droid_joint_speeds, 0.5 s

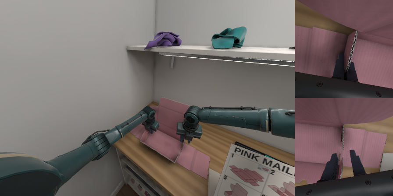R joints 97 15 -118 84 91 -63 66, 512 -57 111, 15 -2 -99, 6 -100 3, 29. L joints 47 16 -44 63 37 -83 12, 587 159 16, 18 -5 -98, -27 -96 0, 3. Torso joints 499. Base. Head 19 31. Camera 111 29 591, 82 28 -51, 32 -95 0

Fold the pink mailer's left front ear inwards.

[0.01, 0.08, 0.06, 0.09, 0.07, -0.05, -1.18, 0.39, 0.00, 0.00, 0.00, 0.00, 0.00, 0.00, 0.00, 1.00, 0.001, 0.000, 0.000, 0.000, 0.00, 0.00]
